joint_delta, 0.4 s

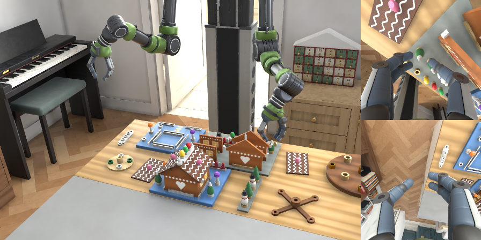R joints 15 5 120 -35 -90 -128, 500 -407 292, 19 -8 -98, -23 96 -13, 29, tips 0 -24 145, 12 23 146, -12 23 146. L joints 30 -1 93 39 -85 100, 453 351 84, 0 0 -100, 64 -76 0, 31, tips 0 25 145, 12 -23 147, -12 -23 146. Torso joints 744. Base. Camera 1863 635 951, -79 -39 -48, -41 91 -7

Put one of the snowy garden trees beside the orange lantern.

R500500500500500500501t500500500i500500500m500500500 L499507422506556449499t500500500i500499500m500499500 B500500500
